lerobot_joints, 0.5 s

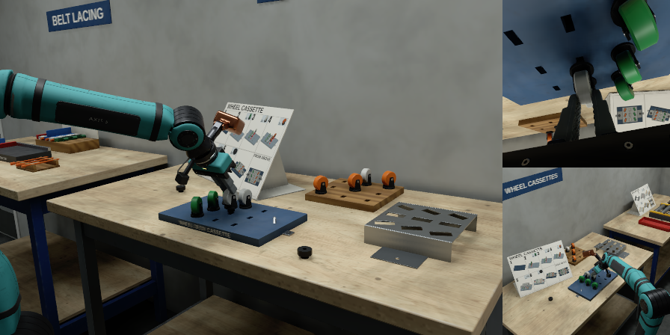R joints 11 -16 121 27 46 -48, 602 -34 92, 56 22 -80, -37 93 0, 17. Camera 89 -1094 420, 47 85 -23, 87 -49 -4
{"j1.pos": 11.4, "j2.pos": -15.7, "j3.pos": 121.2, "j4.pos": 27.3, "j5.pos": 45.5, "j6.pos": -47.7, "grip.pos": 15}

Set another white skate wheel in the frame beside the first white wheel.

{"j1.pos": 11.5, "j2.pos": -15.3, "j3.pos": 122.5, "j4.pos": 28.2, "j5.pos": 44.1, "j6.pos": -49.0, "grip.pos": 0}
